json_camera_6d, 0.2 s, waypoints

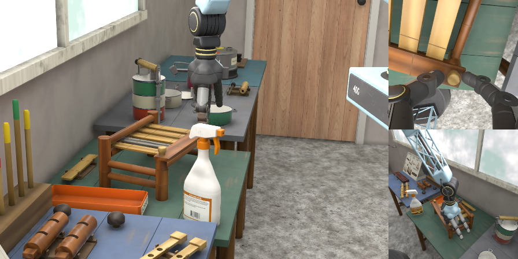R 29 -34 1761, -2 95 30, 15 -30 94, 27, tips 0 -26 176, 30 125 157, 0 24 178, -30 125 157. Camera 654, 3 -95 -31
{"arm": {"position": [0.029, -0.034, 1.761], "rotation": [-0.989, -0.065, 0.134, 0.148, -0.299, 0.943], "gripper": 0.027, "thumb": [0.000, -0.026, 0.176], "index": [0.030, 0.125, 0.157], "middle": [0.000, 0.024, 0.178], "ring": [-0.030, 0.125, 0.157]}}

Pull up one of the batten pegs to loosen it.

{"arm": {"position": [0.029, -0.029, 1.763], "rotation": [-0.989, -0.066, 0.134, 0.148, -0.299, 0.943], "gripper": 0.028, "thumb": [0.000, -0.027, 0.175], "index": [0.030, 0.124, 0.156], "middle": [0.000, 0.024, 0.178], "ring": [-0.030, 0.124, 0.156]}}
